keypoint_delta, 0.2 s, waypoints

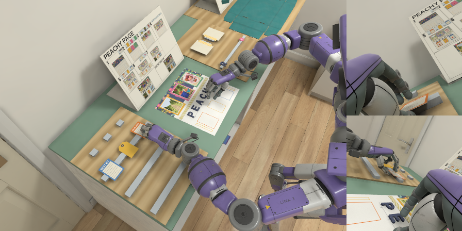R 177 888 721, -33 89 -31, -87 -41 -26, 10, tips 15 29 125, 16 64 125, 6 43 75, -10 40 66. L -106 914 547, -57 69 44, 64 71 -29, 18, tips 15 -30 125, 24 -64 125, 6 -64 125, -10 -40 66. Base. Camera 947, 0 82 57, 100 0 0

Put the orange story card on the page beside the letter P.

R500500500496498499504502501t500500500i500499500m500500500r499500500 L499497508492498491500506491t500496500i500503500m500502500r500500501 B500500500
